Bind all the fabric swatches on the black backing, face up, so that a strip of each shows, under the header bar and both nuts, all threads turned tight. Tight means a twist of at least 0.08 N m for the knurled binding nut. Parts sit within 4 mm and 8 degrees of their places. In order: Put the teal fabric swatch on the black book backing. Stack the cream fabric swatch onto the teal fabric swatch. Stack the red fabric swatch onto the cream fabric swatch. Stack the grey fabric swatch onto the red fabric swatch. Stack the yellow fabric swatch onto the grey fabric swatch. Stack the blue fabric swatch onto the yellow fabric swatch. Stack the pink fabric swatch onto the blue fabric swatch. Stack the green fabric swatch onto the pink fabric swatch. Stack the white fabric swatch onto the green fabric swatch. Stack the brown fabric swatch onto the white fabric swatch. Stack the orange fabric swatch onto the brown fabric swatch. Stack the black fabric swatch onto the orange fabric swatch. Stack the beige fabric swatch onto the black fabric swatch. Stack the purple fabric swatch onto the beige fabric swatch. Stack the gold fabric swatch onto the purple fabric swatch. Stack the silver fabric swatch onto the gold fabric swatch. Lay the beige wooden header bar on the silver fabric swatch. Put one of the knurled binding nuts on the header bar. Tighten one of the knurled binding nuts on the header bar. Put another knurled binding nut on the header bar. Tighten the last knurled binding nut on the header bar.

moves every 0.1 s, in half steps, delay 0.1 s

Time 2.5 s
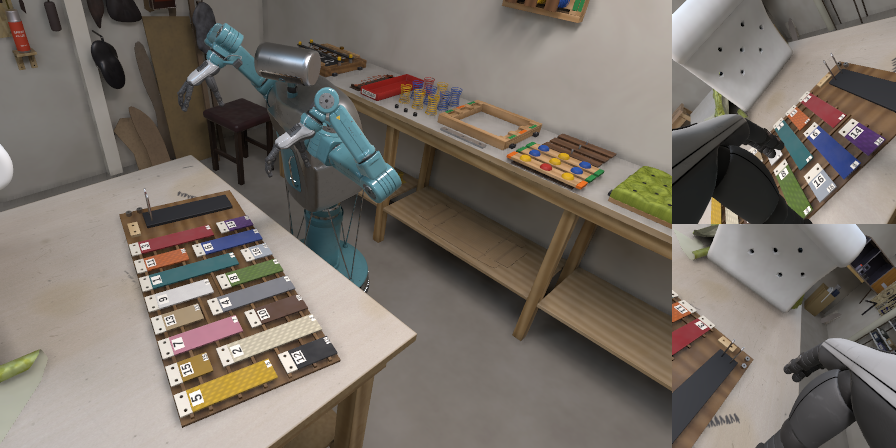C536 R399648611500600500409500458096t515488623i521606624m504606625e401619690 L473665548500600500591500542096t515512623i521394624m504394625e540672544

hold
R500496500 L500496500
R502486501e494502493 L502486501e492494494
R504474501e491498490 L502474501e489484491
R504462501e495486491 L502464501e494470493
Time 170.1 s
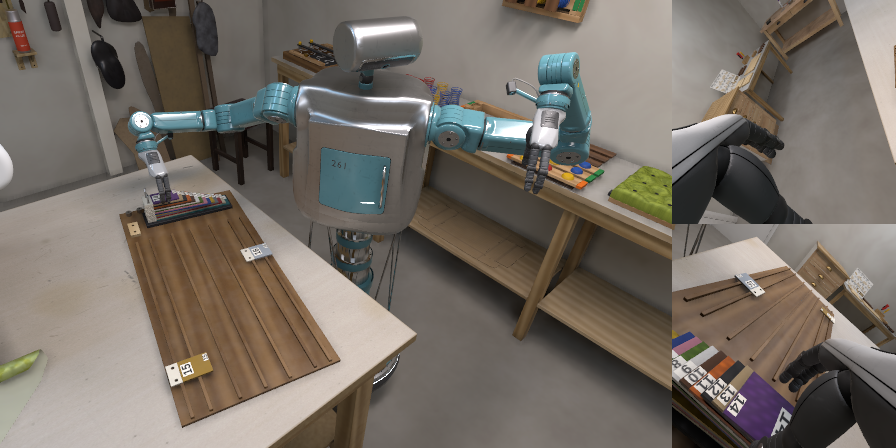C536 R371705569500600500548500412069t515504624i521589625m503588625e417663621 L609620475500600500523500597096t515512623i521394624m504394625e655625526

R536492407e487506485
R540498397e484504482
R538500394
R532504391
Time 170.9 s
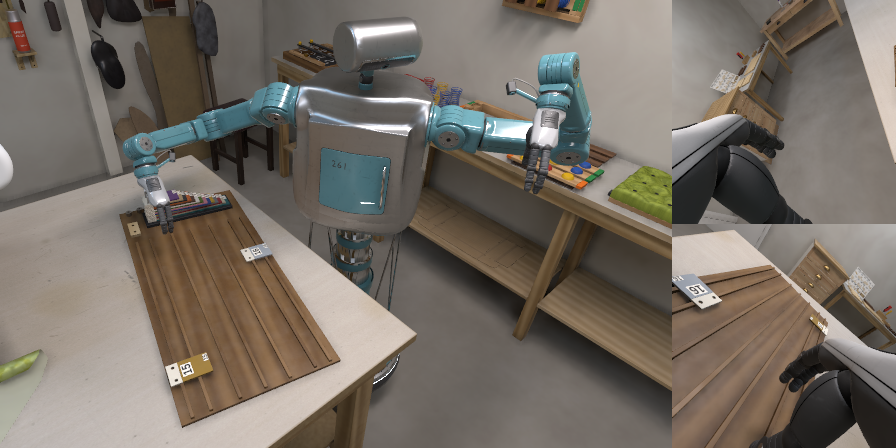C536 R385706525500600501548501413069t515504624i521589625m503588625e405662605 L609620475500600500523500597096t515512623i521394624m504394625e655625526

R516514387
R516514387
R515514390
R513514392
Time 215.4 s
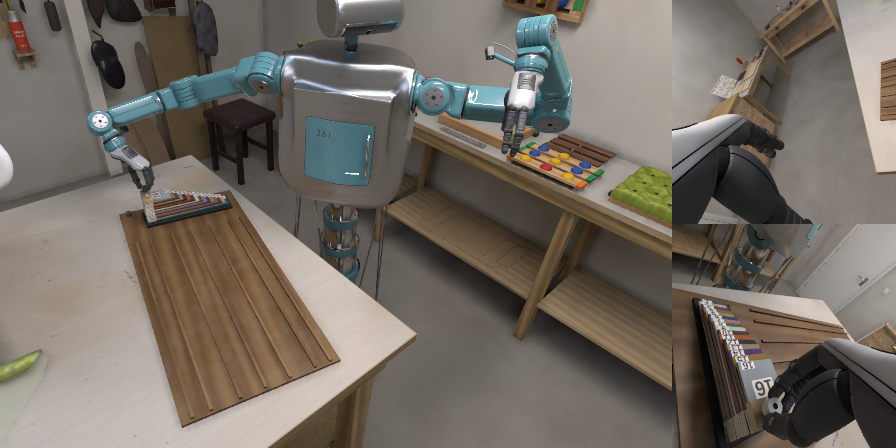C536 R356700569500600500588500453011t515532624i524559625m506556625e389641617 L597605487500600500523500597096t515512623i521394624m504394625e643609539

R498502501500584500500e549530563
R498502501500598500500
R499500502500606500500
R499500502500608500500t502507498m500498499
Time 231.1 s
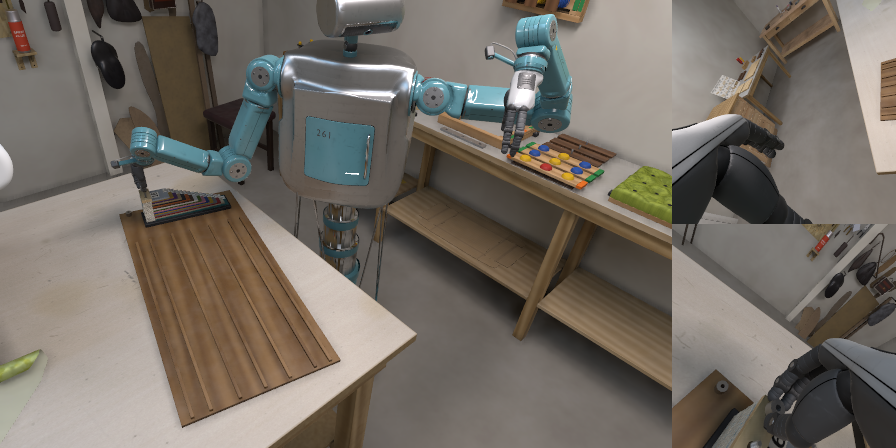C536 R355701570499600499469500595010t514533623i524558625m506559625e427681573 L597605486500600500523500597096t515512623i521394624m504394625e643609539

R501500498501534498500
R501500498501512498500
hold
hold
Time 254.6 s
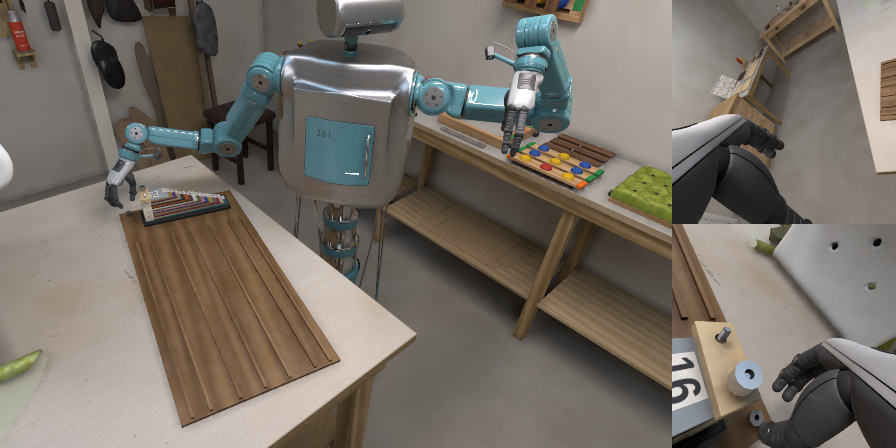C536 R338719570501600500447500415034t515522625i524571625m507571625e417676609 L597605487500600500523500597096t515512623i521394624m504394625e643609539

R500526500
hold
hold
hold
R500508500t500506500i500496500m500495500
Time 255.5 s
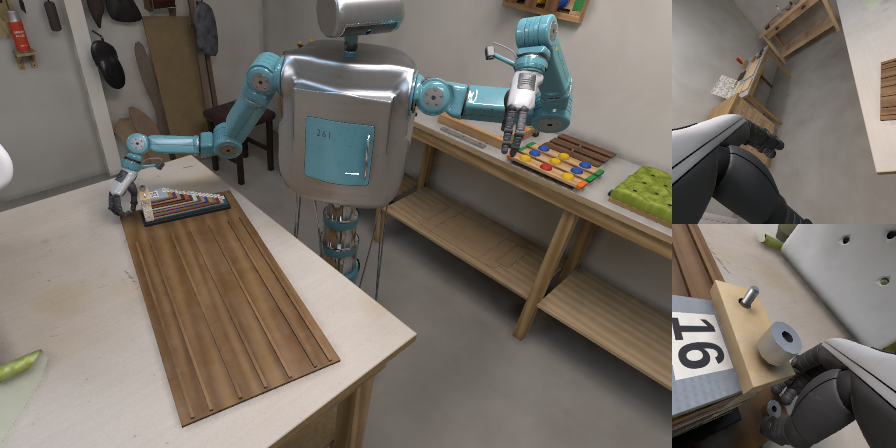C536 R338726570500600499448500415022t515529625i524566625m507565625e417676608 L597605487500600500523500597096t515512623i521394624m504394625e643609539

Ri500496500m500495500
Rt500505500i500496500m500494500
Rt500505500i500496500m500494500
Rt500500499i500496501m500499500
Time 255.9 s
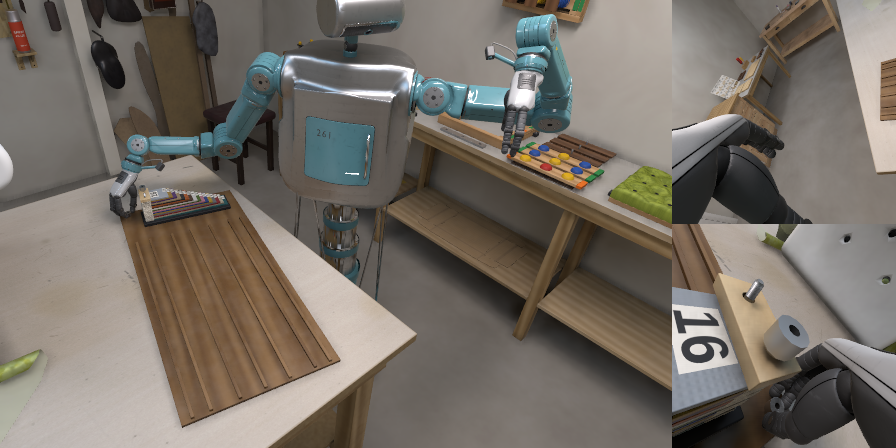C536 R338726570500600499448499415012t515533625i524561625m507559626e418676608 L597605487500600500523500597096t515512623i521394624m504394625e643609539

Rt500502499i499500500m500498499
Rt500507498i499499499m500496498
R500498500t501511497i499498498m499495497
R500480500t500509498m499495498
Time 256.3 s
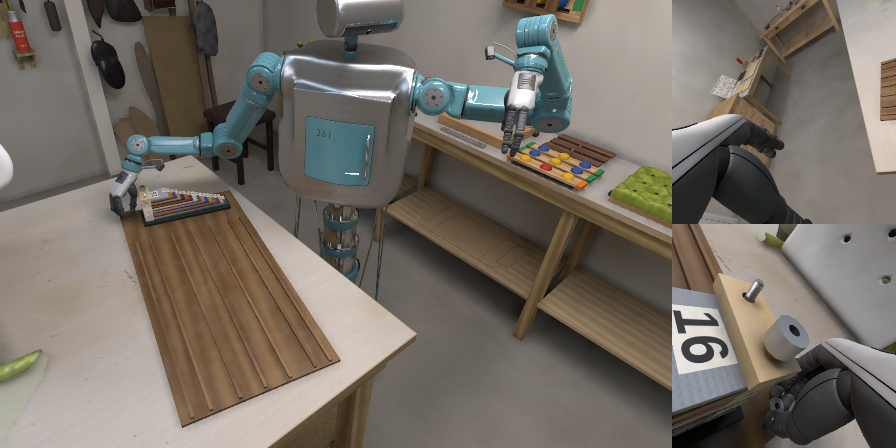C536 R338726570500600499448500415011t516534624i524561625m507558626e418676608 L597605487500600500523500597096t515512623i521394624m504394625e643609539

R500460500502496501500i499497499e497498503
R506448498501484502500
R509448495500474500500
R511454495499466498500
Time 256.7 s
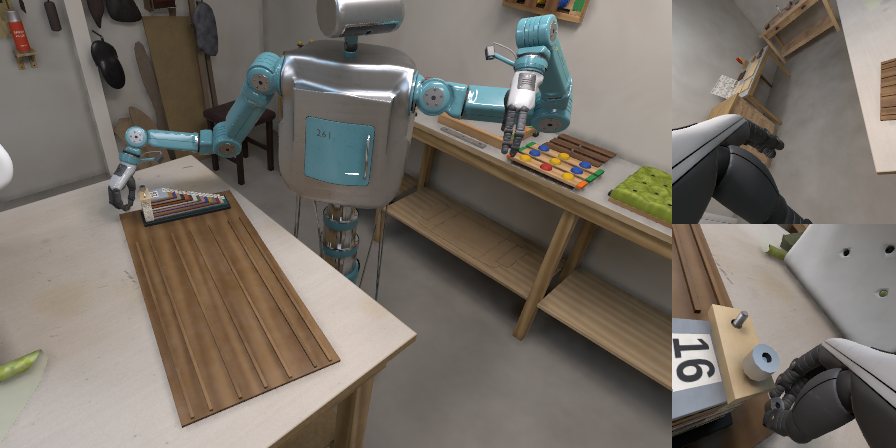C536 R339717570500600500457500410011t516534624i523561625m506558626e416675610 L597605487500600500523500597096t515512623i521394624m504394625e643609539

R513460494499462498500
R515464496500462500500
R515466494500462500500
R515466494500462500500
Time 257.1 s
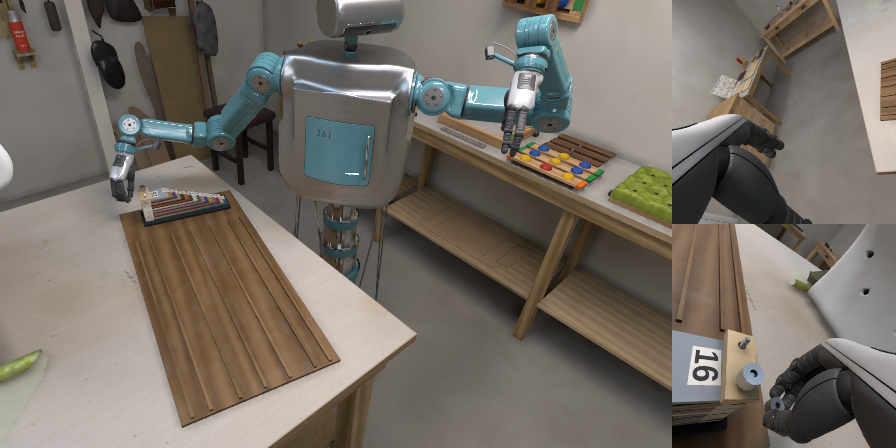C536 R343709569500600500483500401011t516534624i523561625m506558626e410670612 L597605487500600500523500597096t515512623i521394624m504394625e643609539

R513464494500462500500
R513464494500462500500
R515466494499462498500
R515466496499462498500
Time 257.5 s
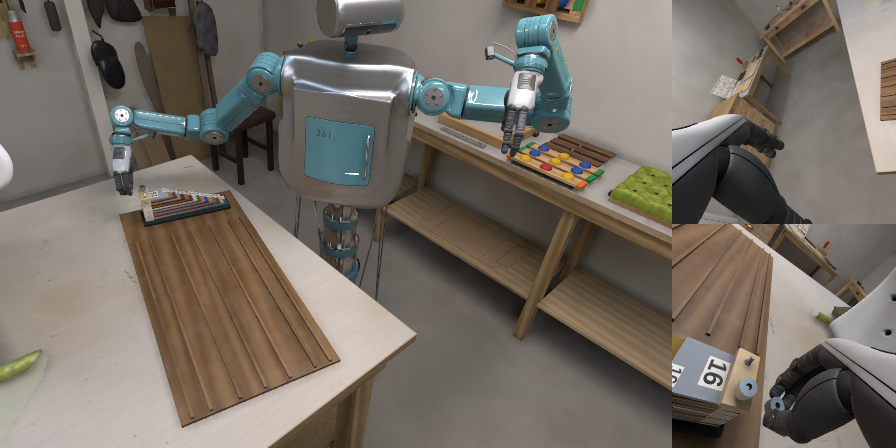C536 R346701567500600500511500401011t516534624i523561625m506558626e405666613 L597605487500600500523500597096t515512623i521394624m504394625e643609539

R513464496500462500500
R513466494500462500500
R515470494500462500500t498507498e471464508
R513476494500464500500e473460516
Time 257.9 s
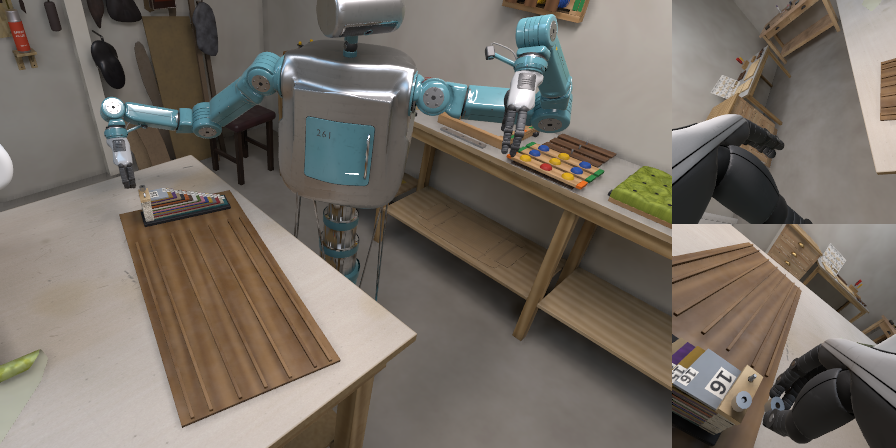C536 R349694566500600499539500408011t515534624i523561625m506558626e399660613 L597605486500600500523500597096t515512623i521394624m504394625e643609539

R513484496502466499500e475462513
R513492494499468498500e477466508
R513496494499468498500e479466506
R511500495500468500500e481466505
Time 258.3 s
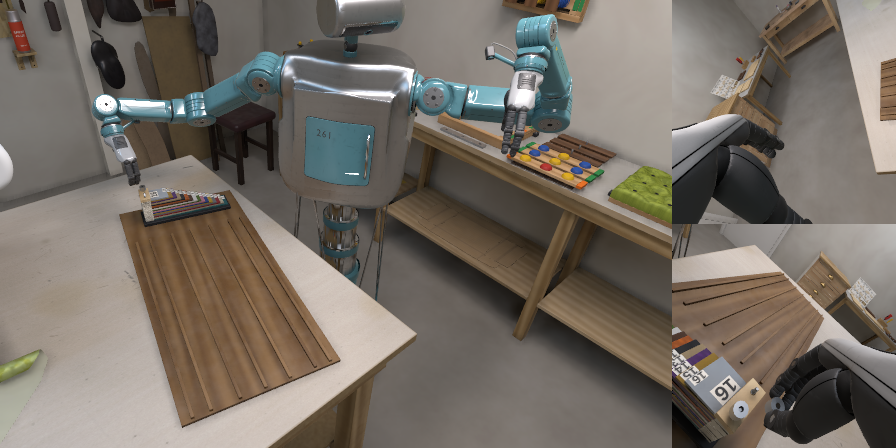C536 R351692565500600500560500420011t514534624i523561625m506558626e394652616 L597605487500600500523500597096t515512623i521394624m504394625e643609539

R512500497500470500500e480468504
R511500495500470500500e482468501
R511500495500470500500t500508498i500496499e483468499
R511500495500468500500e483474490
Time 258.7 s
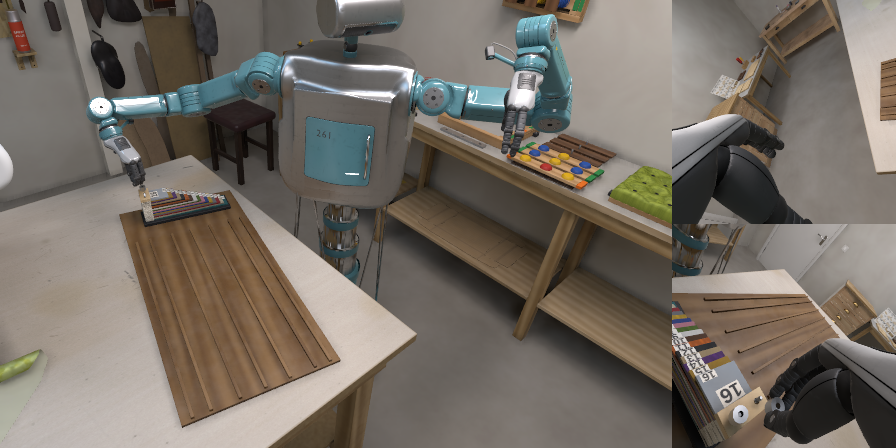C536 R354692564500600500578500438010t514534624i524561625m506558626e390645616 L597605487500600500523500597096t515512623i521394624m504394625e643609539

R512500497500468500500e485474492
R513498494500470500500t500509497e483472492
R513500494499470498500e487476489
R511500495499470498500e487482485
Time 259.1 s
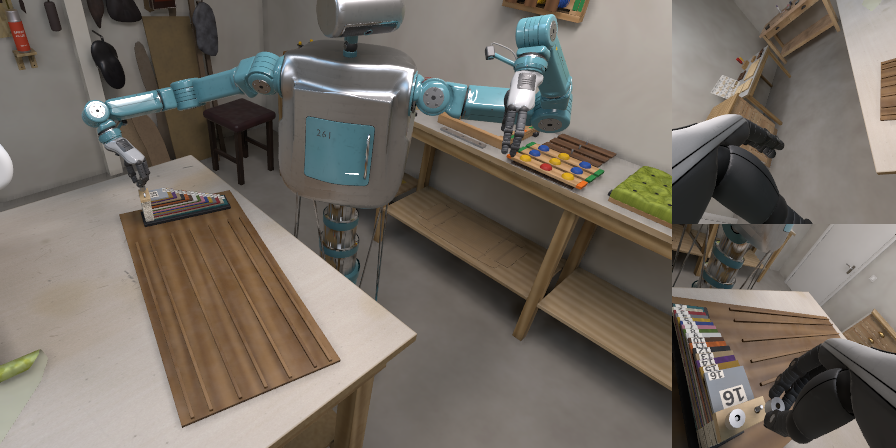C536 R356692563500600500589500455010t514534624i524560625m506559626e387640614 L597605487500600500523500597096t515512623i521394624m504394625e643609539

R510500497500470500500e488480489
R510500497500476500500e490478493
R508500498500482500500e493480496
hold
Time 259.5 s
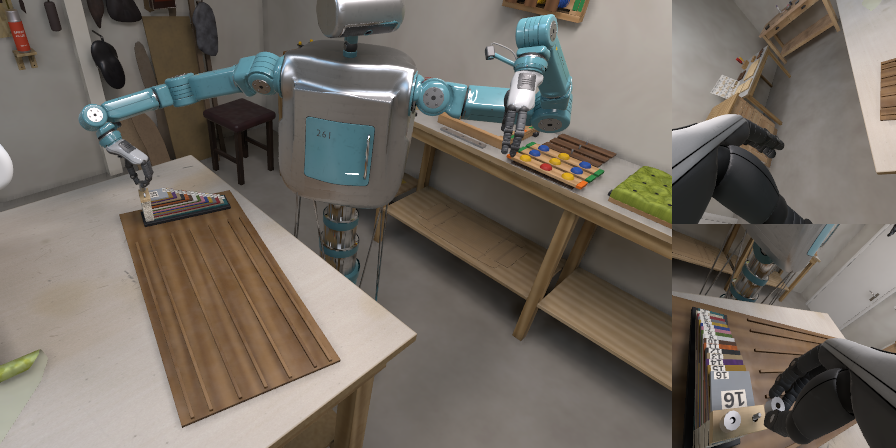C536 R358692563500600500596500472010t514534624i524560625m506559626e385635612 L597605487500600500523500597096t515512623i521394624m504394625e643609539

hold
hold
R500510500
R498522499
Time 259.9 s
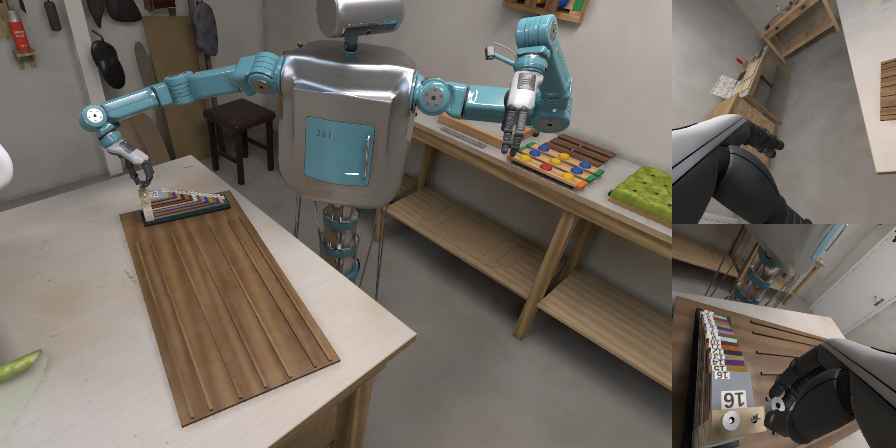C536 R358693563500600500596500473010t514534624i524560625m506559626e385635611 L597605487500600500523500597096t515512623i521394624m504394625e643609539

R498528499
R499526498
R500520500
R500514500
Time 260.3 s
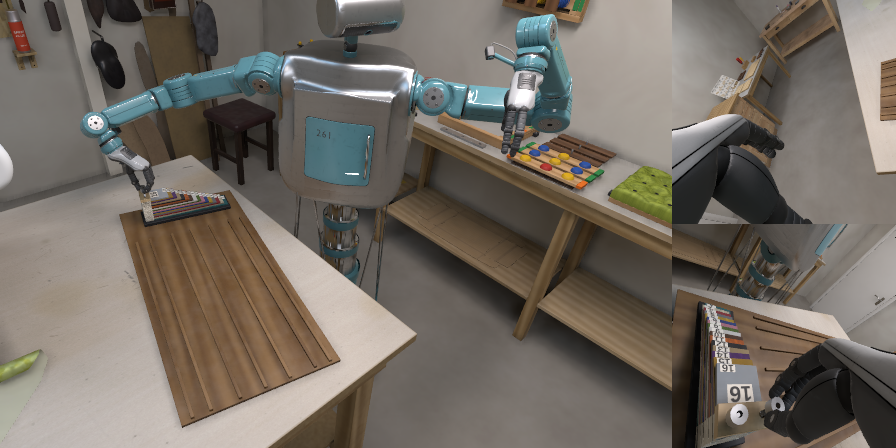C536 R358698562500600500596500473010t514534624i524560625m506559626e385637610 L597605487500600500523500597096t515512623i521394624m504394625e643609539

hold
R500502500
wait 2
R500504500
R500508500500502500500t501508498m500494498
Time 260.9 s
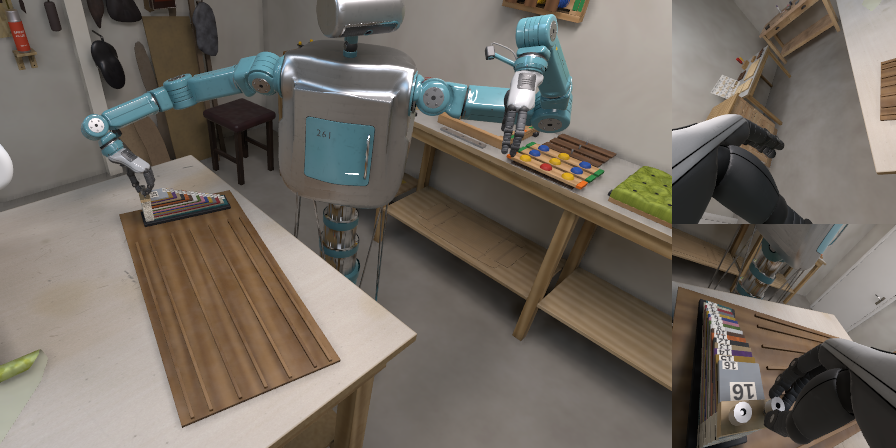C536 R358699562500600500596500473010t514534624i524560625m506559626e385637610 L597605487500600500523500597096t515512623i521394624m504394625e643609539

R500508500500510500500
R500504500500520500500
R500502500500540500500i499496499
R500502500500560500500t500507498i499497499m500496498
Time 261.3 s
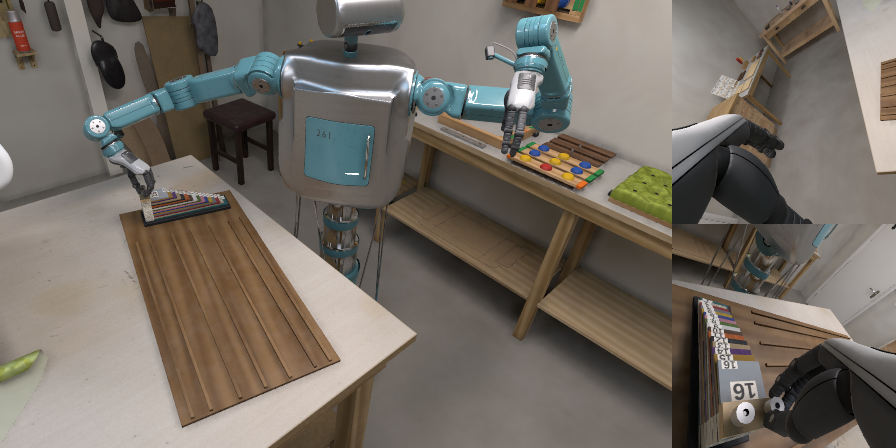C536 R358700562500600500593500462010t515534624i524560625m506558626e387639613 L597605487500600500523500597096t515512623i521394624m504394625e643609539

R501502502500580500500t500508498e541528565
R500502500500594500500t500509498m500496498
R500502500500600500500t501510497i499496499m500495498
R500502500500600500500t501511497
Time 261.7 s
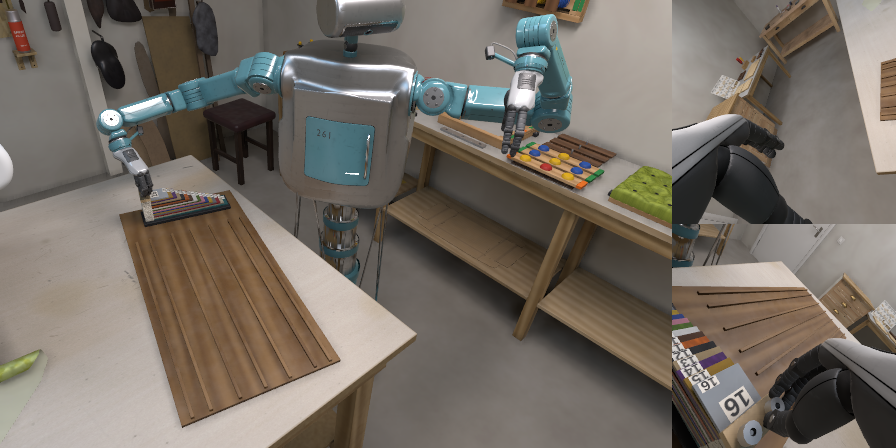C536 R358700563500600500547500412010t515534625i524560625m506558625e397646627 L597605487500600500523500597096t515512623i521394624m504394625e643609539

R500502500500602500500
R500502500500602500500
R500502500498602501500
R500502500498600501500
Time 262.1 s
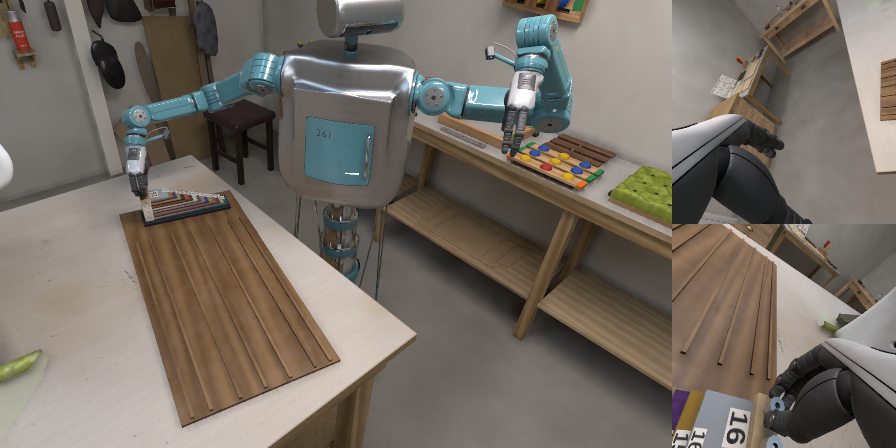C536 R358700563500600500475501403010t515534625i524560625m506558626e411651638 L597605487500600500523500597096t515512623i521394624m504394625e643609539

R500502500500600500500e551544504
R499502498500602500500
R499502498500602500500
R498502499500602500500
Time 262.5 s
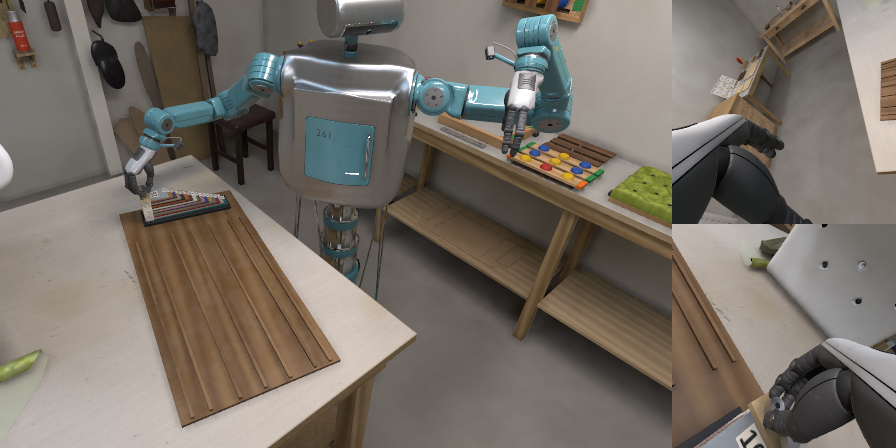C536 R359700563500600500422500437010t515534625i524560625m506558626e420662635 L597605487500600500523500597096t515512623i521394624m504394625e643609539

R498502499500602500500
R498502499500598500500
R498502499502582499500
R498502499502560499500
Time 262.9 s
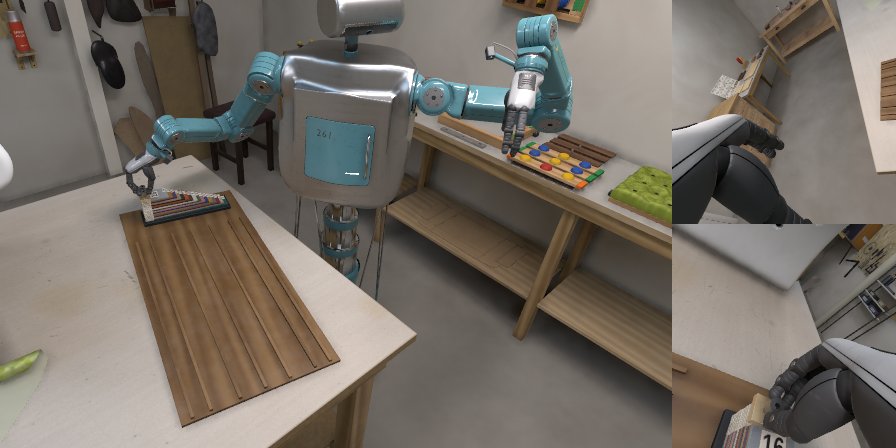C536 R359700563500600499400500503010t515533625i524560625m506557625e421674620 L597605487500600500523500597096t515512623i521394624m504394625e643609539

R498502499502532499500
hold
hold
R498502501t501509497i500498499m500496498
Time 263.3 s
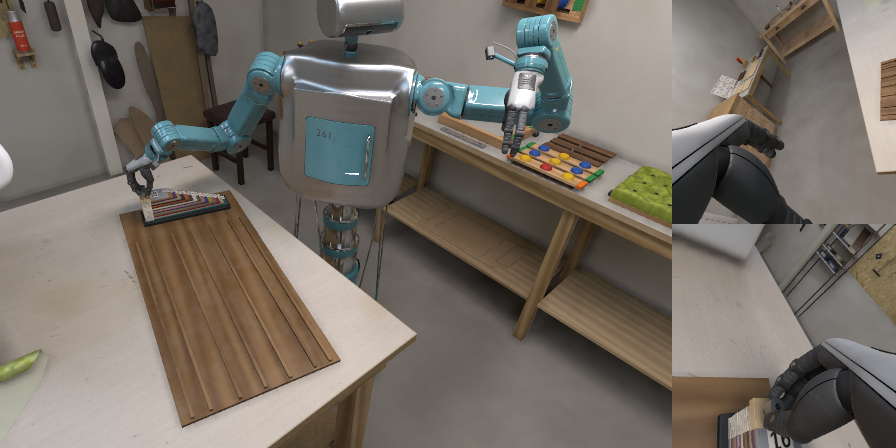C536 R359700563500600499403500524010t514533625i524559625m506558626e421676615 L597605487500600500523500597096t515512623i521394624m504394625e643609539

R498502501502496499500t500503500i500499500m500499500
R498502501502494499500t500499500i500501500m500501500
R498500501500492500500t500499500m500502500
R500494500500480500500t500499500i500502500m500502500
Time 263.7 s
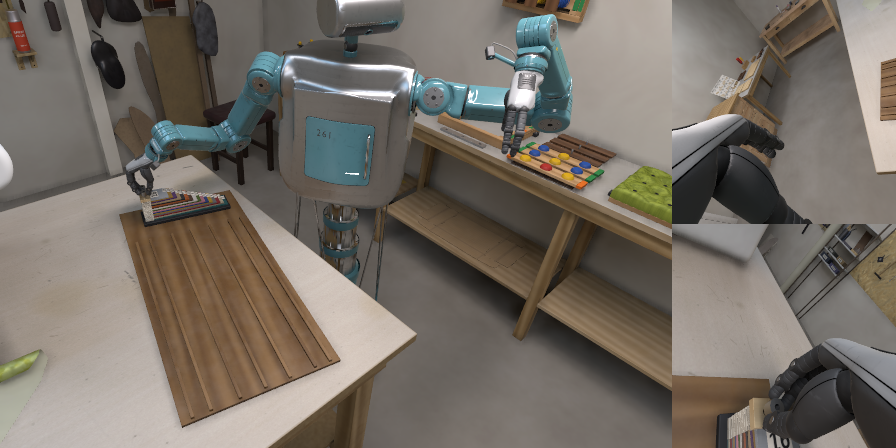C536 R358700563500600500402500521014t514531625i524560625m506559626e421675616 L597605487500600500523500597096t515512623i521394624m504394625e643609539

R500488500500464500500t500498500i500503500m500503500
R500490500500444500500t500495499i500506500m500507500
R500496500500426500500t501495499i500506500m500507499
R500500500500412500500t501497499i500503500
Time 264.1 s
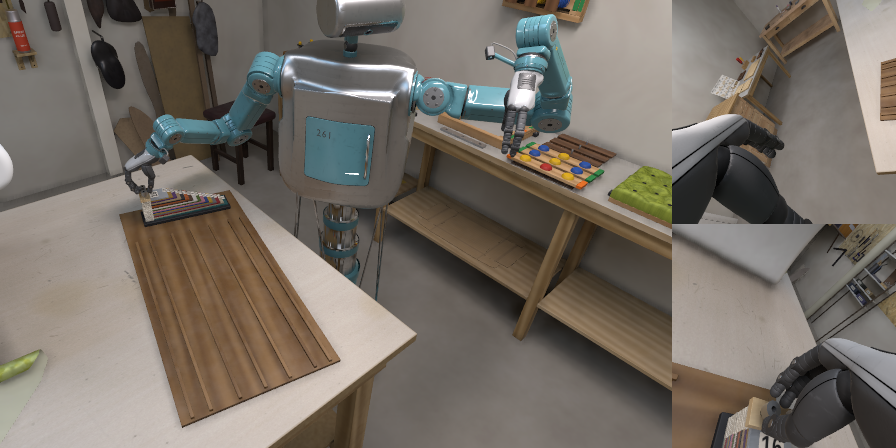C536 R358698563500600500402500482023t514527624i524566625m506565625e421670626 L597605487500600500523500597096t515512623i521394624m504394625e643609539

R500500500500404500500t501499500m500502500
R500500500499402498500
R500500500499402498500
R498500501498400501500
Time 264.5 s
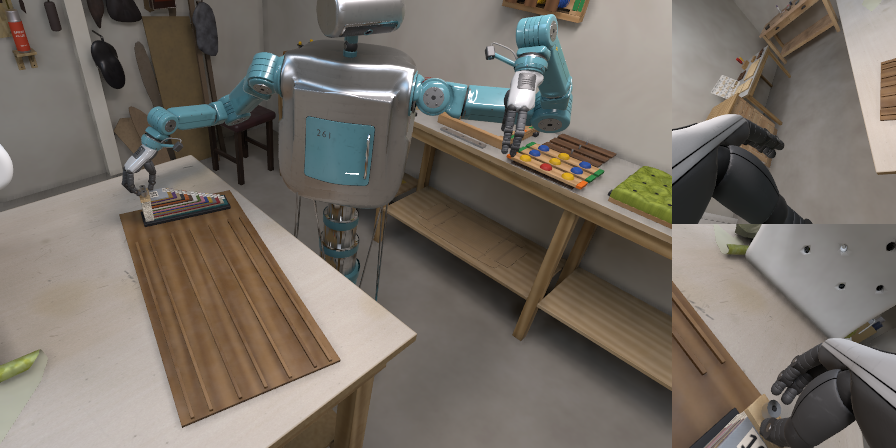C536 R359699563500600501437501423026t515526624i524567625m506567625e416657639 L597605487500600500523500597096t515512623i521394624m504394625e643609539

R498500501498400501500e451448503
R498500501500402500500
R501500498499400498500
R501500498499400498500
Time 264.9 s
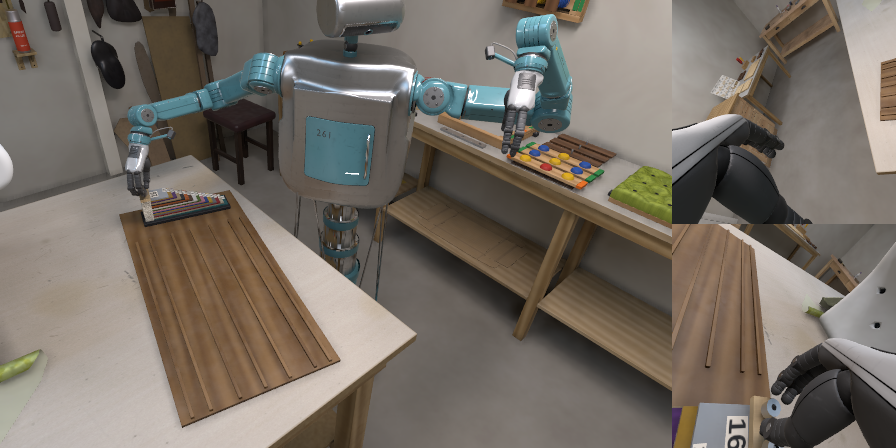C536 R358699563500600501504501400026t515526624i524567625m506567625e405648636 L597605487500600500523500597096t515512623i521394624m504394625e643609539

R502498499498400501500
R502498499498400501500
R500500500500402500500
R498500501500406500500
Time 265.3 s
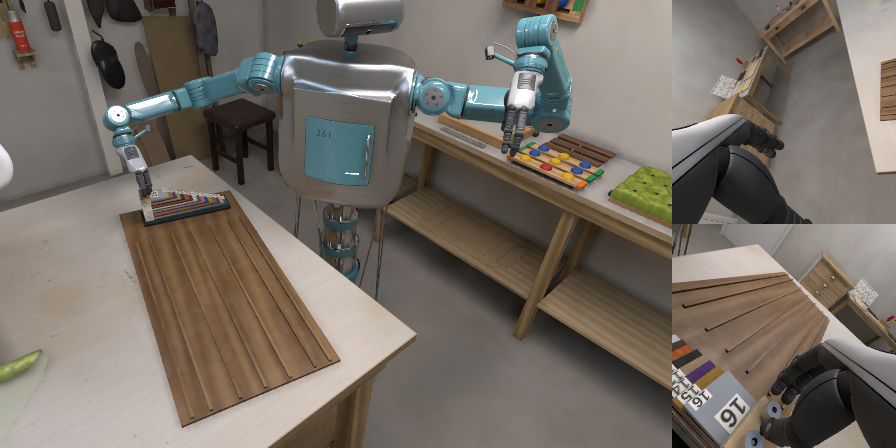C536 R359699563500600500569500428026t515526624i524567625m506567625e392642622 L597605487500600500523500597096t515512623i521394624m504394625e643609539

R500500500500416500500
R500506500501436502500
R500514500501454502500
R500512500500476500500e488486479
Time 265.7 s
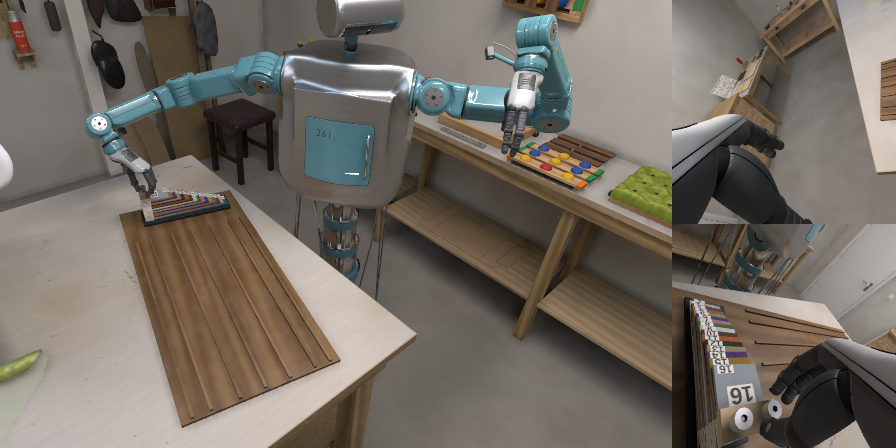C536 R359700563500600500596500472026t515526624i524567625m506567625e385636611 L597605487500600500523500597096t515512623i521394624m504394625e643609539

R500504500500492500500
hold
hold
R500500500500504500500t500504500i500499501m500497500
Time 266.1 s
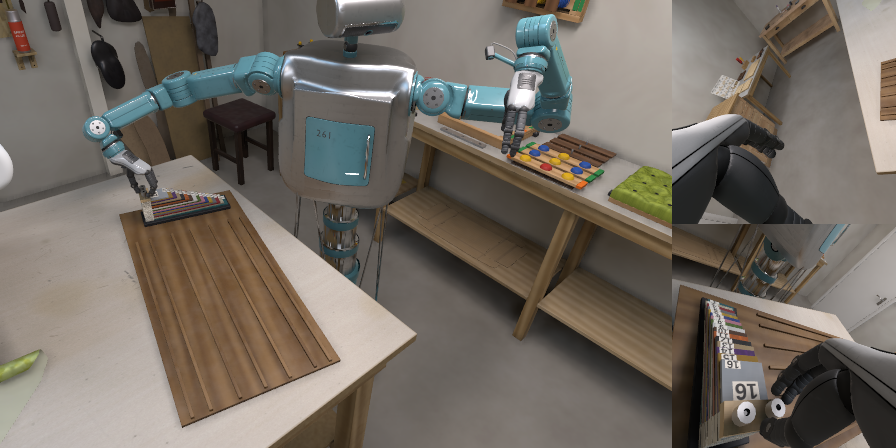C536 R359700563500600500596500473026t515526624i524567625m506567625e384635610 L597605487500600500523500597096t515512623i521394624m504394625e643609539

R500500500500506500500t500506500i500497501m500495500
R500500500500508500500i500495500m500495500
R500500500500508500500t500505500i500493500m500495500
R500500500500506500500t500505500i500494500m500495500
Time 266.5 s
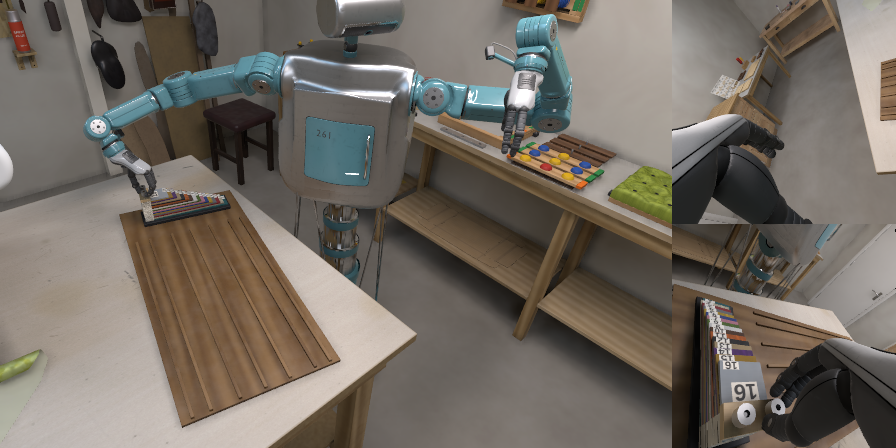C536 R359700563500600500595500468015t515531625i524562626m506562625e385636611 L597605487500600500523500597096t515512623i521394624m504394625e643609539

R500500500500506500500t500499500i500494500m500495500
R500500500500508500500t500501499i500498499m500499499
R500500500500510500500t501506498i499497498m500498498
R500502500500524500500t501511497i499496498m500497498
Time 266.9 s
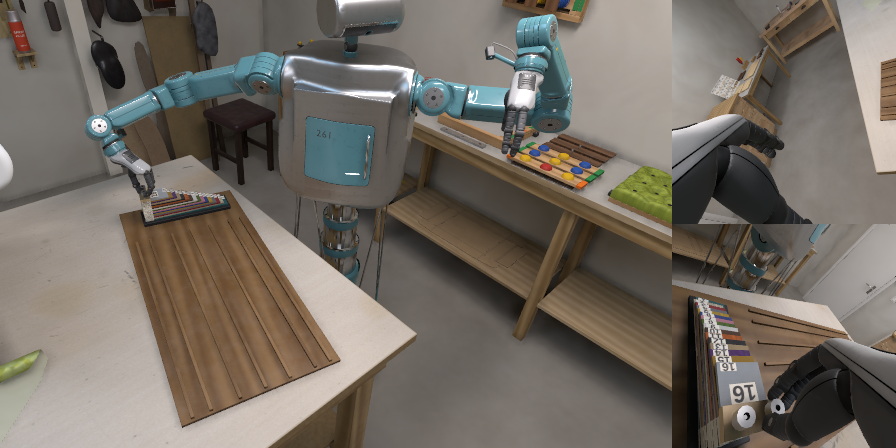C536 R359700563500600500593500463013t515532624i524559625m506560625e386636613 L597605487500600500523500597096t515512623i521394624m504394625e643609539

R499500498500544500500t502513496i499495498m500495498
R500500500500572500500t502512497
R500500500500592500500i499494498
R500500500500600500500t501511497e561532576
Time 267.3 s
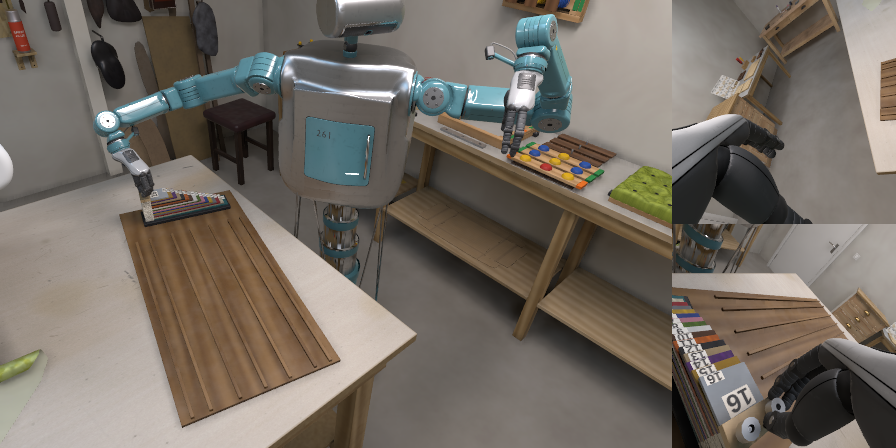C536 R359700563500600500565500424010t515533624i524559625m507559625e393643623 L597605487500600500523500597096t515512623i521394624m504394625e643609539

R500500500500602500500
R500500500500602500500
R500500500500604500500
R500500500498604501500
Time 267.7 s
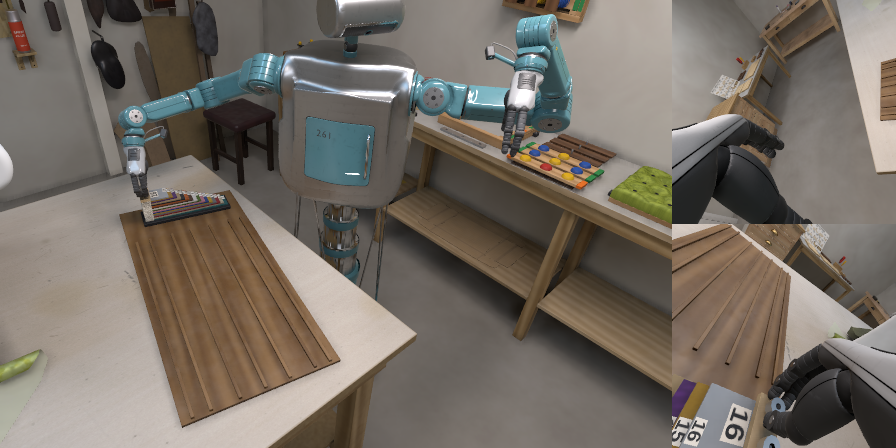C536 R359700563500600501496501400010t515533624i524559625m507559625e406647637 L597605487500600500523500597096t515512623i521394624m504394625e643609539

R499500498498602499500e562546520
R498500499498602499500e559566496
R498500499500604500500
R498500501500604500500
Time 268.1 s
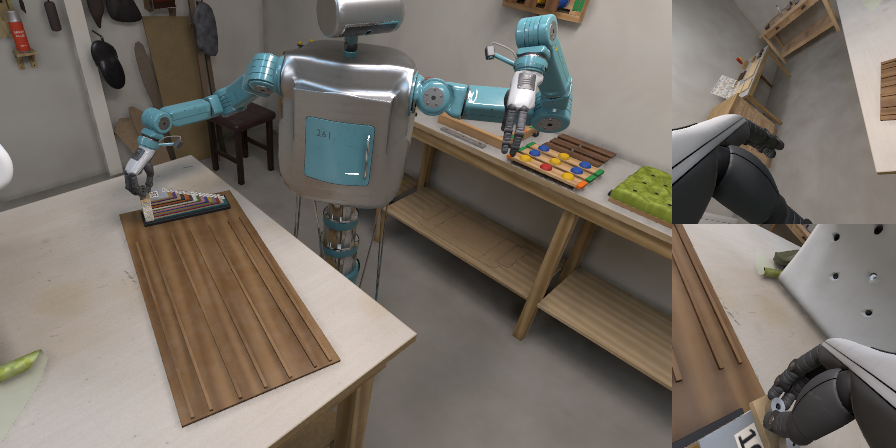C536 R359700563500600500429500429010t515533624i524558625m507559625e418658638 L597605487500600500523500597096t515512623i521394624m504394625e643609539

R498500501500604500500
R498500501500604500500
R498500501502600501500
R498500501502582501500
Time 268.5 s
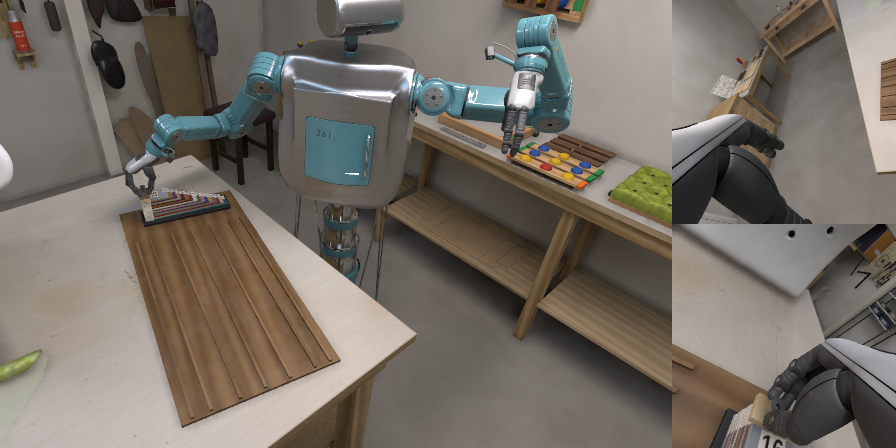C536 R359700563500600499400500496010t515533624i524558625m507559625e421672624 L597605487500600500523500597096t515512623i521394624m504394625e643609539

R498500501502560499500
R498500501502534499500
hold
hold
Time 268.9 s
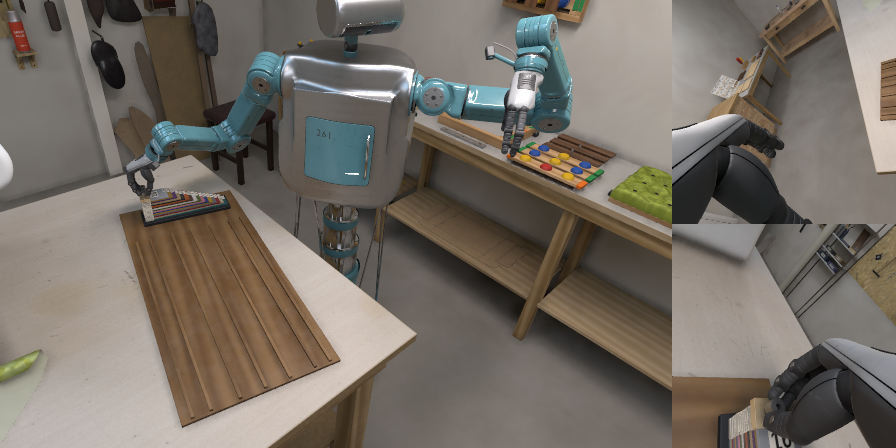C536 R359700563500600500403500525010t515533624i524558625m507559625e420675616 L597605487500600500523500597096t515512623i521394624m504394625e643609539

R498500501500498500500t502508498i499496499m500497499
R498500501500496500500t501503500i500499500m500499500
R498500501500494500500t500499500i500501500m500501500
R498498501501492498500i500501500m500502500
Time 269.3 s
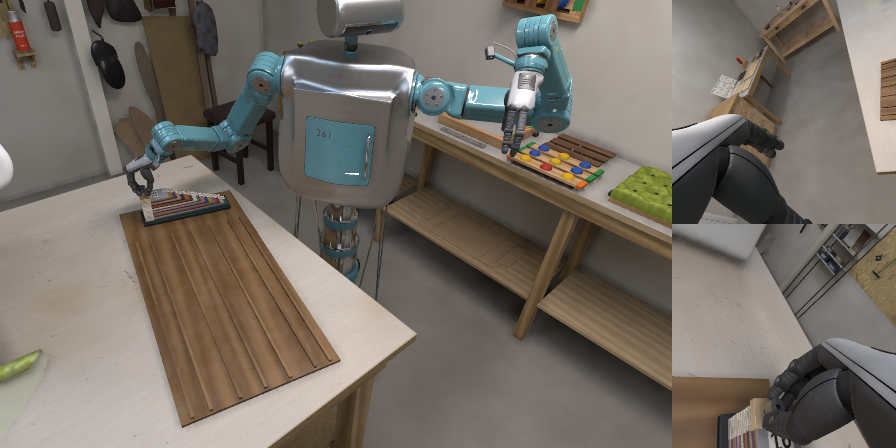C536 R358700563500600500402500521013t515531625i525559625m507560625e420675616 L597605487500600500523500597096t515512623i521394624m504394625e643609539

R498492501502482499500t500499500i500502500m500502500
R498488501500466500500t500498500i500503500m500503500
R501490502500444500500t500495499i500507500m500506500
R501496502500426500500
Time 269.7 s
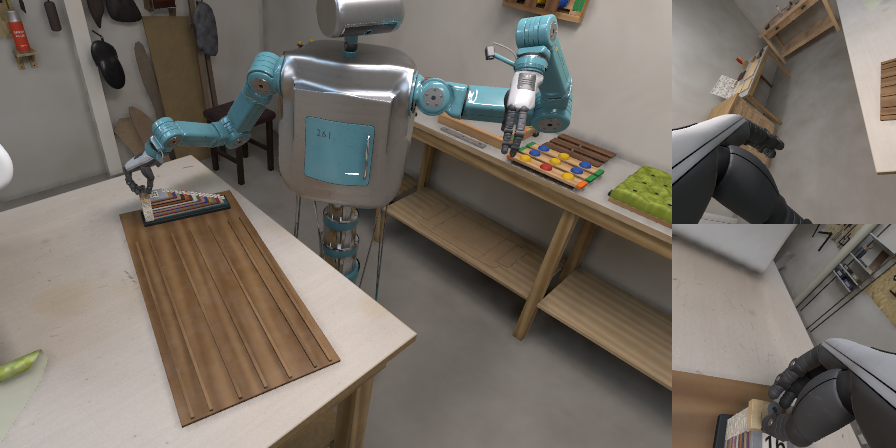C536 R358699563500600500400500498019t515529625i525563625m507563625e420672623 L597605487500600500523500597096t515512623i521394624m504394625e643609539

R500500500500412500500t500498500
R502502499499404498500i499502500
R502500499498402499500
R500500500498402499500
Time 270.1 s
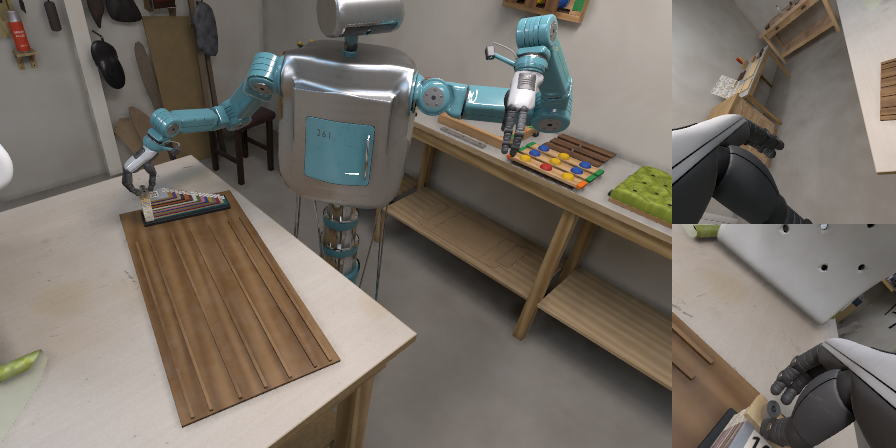C536 R359699563500600501424501435025t515526625i524567625m507567625e418660637 L597605487500600500523500597096t515512623i521394624m504394625e643609539

R498500501498400501500
R498500501498400501500e451448503
R500500500500402500500
R502500499500400500500
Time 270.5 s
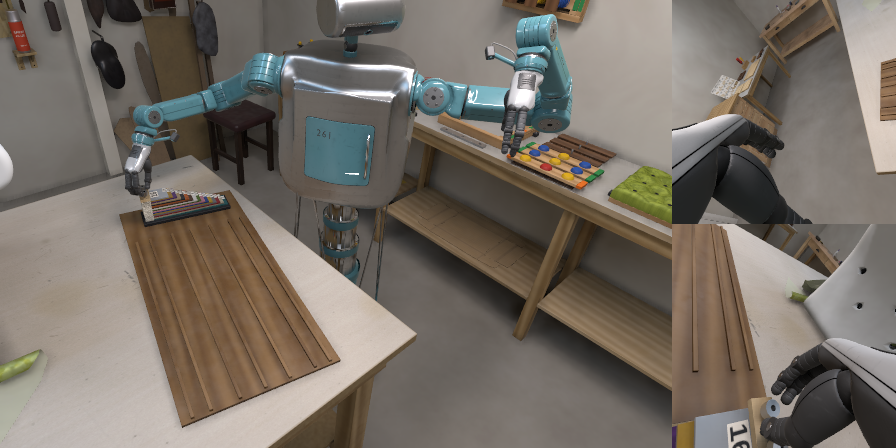C536 R358699563500600500485500401025t515526625i524567625m507567625e408649638 L597605487500600500523500597096t515512623i521394624m504394625e643609539

R501500498499400498500
R499500498499400498500
R500498500498400501500
R502498499498400501500
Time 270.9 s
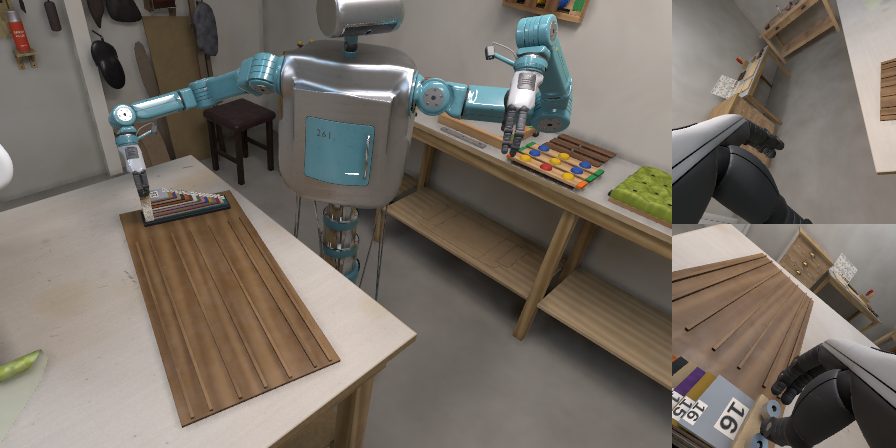C536 R358699563500600500555500417025t515527625i524567625m507567625e395643626 L597605487500600500523500597096t515512623i521394624m504394625e643609539

R500500500500406500500
R498500501501416502500
R500508500501436502500
R500514500500456500500
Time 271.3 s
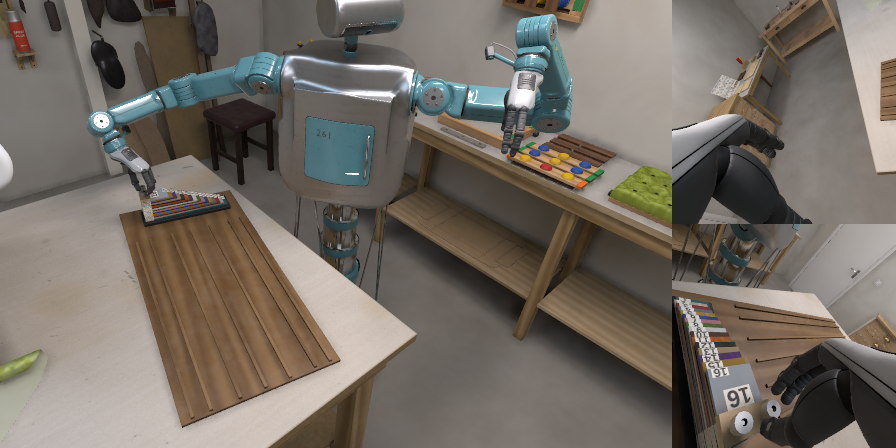C536 R358699563500600500593500463025t515527625i524567625m507567625e386637613 L597605486500600500523500597096t515512623i521394624m504394625e643609539

R500510500500476500500e488486479
hold
hold
hold
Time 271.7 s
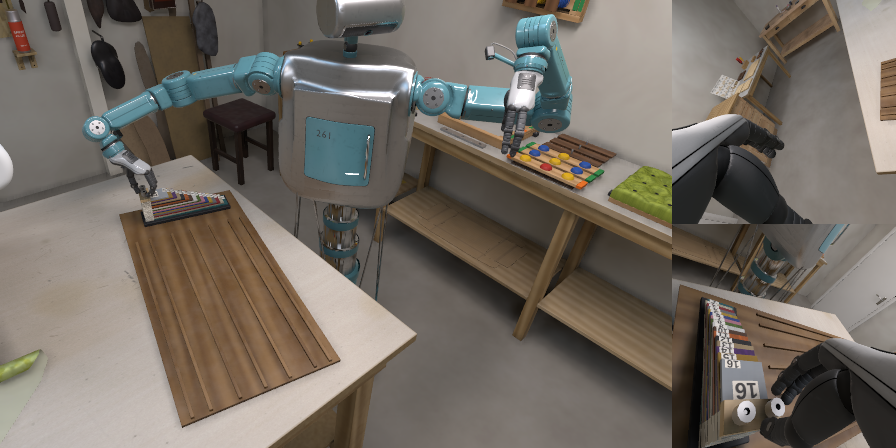C536 R358700563500600500596500473025t515527625i524567625m507567625e384635610 L597605487500600500523500597096t515512623i521394624m504394625e643609539

R500500500500504500500t500504500i500498500m500497500
R500500500500506500500t500506500i500495500m500495500
R500500500500508500500t500506500
R500500500500508500500t500505500i500495500m500495500
R502502499500506500500t500501500i500495500m500495500
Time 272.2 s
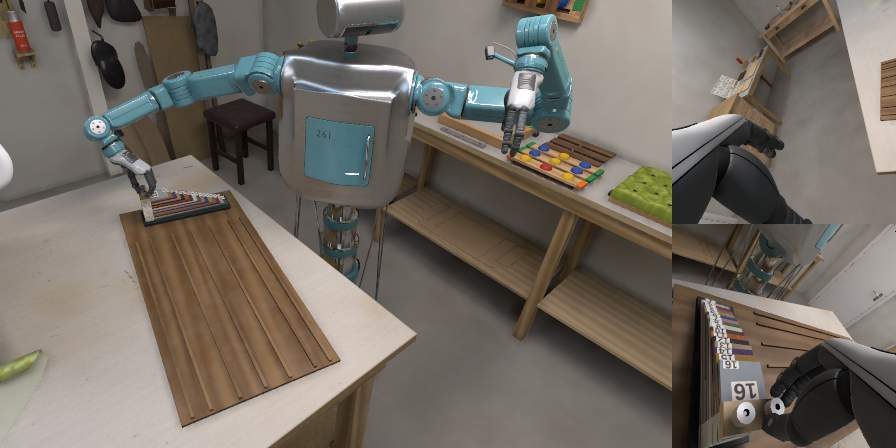C536 R358700563500600500595500468016t515532625i524563625m507562625e385636611 L597605487500600500523500597096t515512623i521394624m504394625e643609539

R502500499500506500500i500495500m500495500
R500500500500508500500t501503499i500499500m500499500
R500502500500510500500t501509498i500499499m499499499
R500502500500524500500t502512497i499498499m499497498
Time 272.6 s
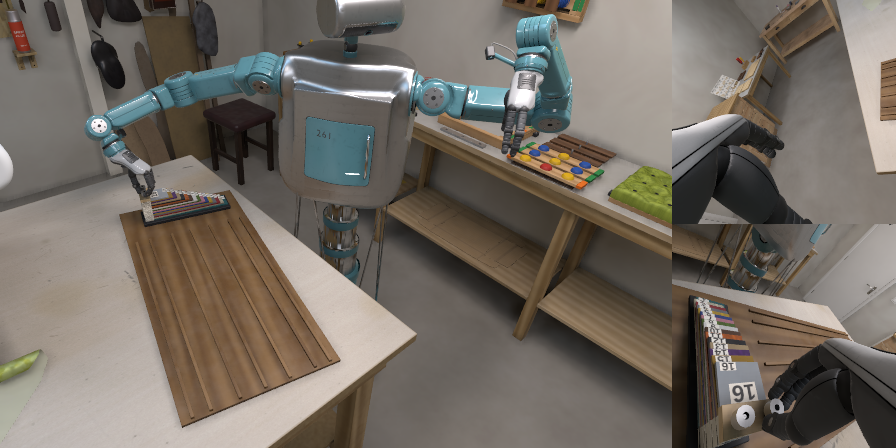C536 R359700563500600500593500462013t514532625i524560626m507559626e386636612 L597605487500600500523500597096t515512623i521394624m504394625e643609539

R500502500500544500500t502513496i499496498m499496497
R502500501500570500500m500496498
R502500499500592500500e552534573
R500500500500602500500
